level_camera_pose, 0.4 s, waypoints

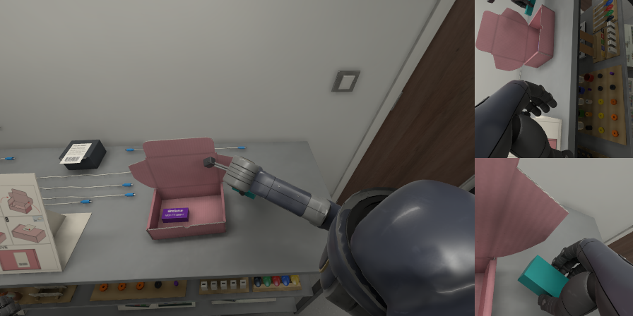R 30 581 437, -5 100 2, 40 0 91, 31, tips 17 24 124, 20 70 125, 4 69 125, -13 67 121, -27 84 111. L -492 541 49, -28 91 32, -75 0 -66, 67, tips 15 -6 124, 21 -87 125, 4 -87 125, -12 -88 121, -27 -88 109. Base. Head -32 45. Camera 1524, 0 71 71, 100 0 0
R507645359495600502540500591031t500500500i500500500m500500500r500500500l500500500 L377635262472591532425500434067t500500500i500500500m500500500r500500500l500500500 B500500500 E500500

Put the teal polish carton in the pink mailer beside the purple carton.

R492638347495600501515500599016t501542481i500474491m500487495r501495498l499503499 L377635262472591532425501434066l500498500
